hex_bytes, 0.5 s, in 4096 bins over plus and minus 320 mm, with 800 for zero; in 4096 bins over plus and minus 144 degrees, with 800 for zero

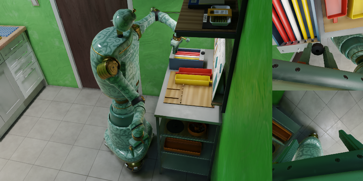R -98 1258 899, 0 100 0, -76 0 -65, 110. L 213 1068 1686, -11 99 9, -61 0 -79, 31. Base. Camera 1255, -6 65 76, 100 10 0

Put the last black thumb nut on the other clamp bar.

8008008008008008000006C66B98A37CF7F26C1CF5800800800
